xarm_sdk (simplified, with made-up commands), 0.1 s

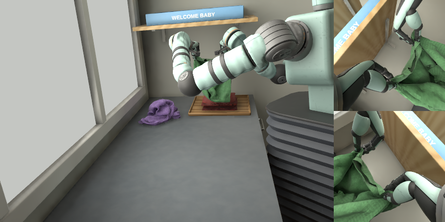R 495 -30 1060, 37 -44 -82, 73 -40 55, 0, tips 10 35 104, 19 45 106, 4 51 105. L 595 64 1060, 37 -44 -82, -26 80 -55, 0, tips 14 -34 105, 18 -46 106, 3 -39 106. Base. Camera -448 1061 1290, 75 -57 -32, -63 -77 -9
right.set_servo_cartesian([494.7, -30.3, 1060.0, 146.1, 10.0, 54.7])
right.set_gripper_position(4)
right.move_thumb(10.2, 35.2, 103.7)
right.move_index(18.9, 45.0, 106.4)
right.move_middle(4.2, 51.4, 104.5)
left.set_servo_cartesian([595.4, 63.9, 1060.4, -146.2, 10.2, -155.3])
left.set_gripper_position(0)
left.move_thumb(13.7, -34.0, 104.7)
left.move_index(18.4, -46.0, 105.5)
left.move_middle(3.4, -39.0, 105.9)
base.move(0.0, 0.0, 0.0)

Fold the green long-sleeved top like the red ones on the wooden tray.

right.set_servo_cartesian([495.2, -30.9, 1059.8, 146.0, 10.0, 54.8])
right.set_gripper_position(0)
right.move_thumb(15.7, 59.8, 91.3)
right.move_index(15.6, 23.6, 95.7)
right.move_middle(3.5, 46.2, 101.8)
left.set_servo_cartesian([596.0, 63.4, 1060.2, -146.2, 10.2, -155.3])
left.move_thumb(16.4, -61.5, 90.3)
left.move_index(16.2, -28.6, 97.3)
left.move_middle(4.2, -28.5, 99.1)
base.move(-1.6, 1.2, 0.6)
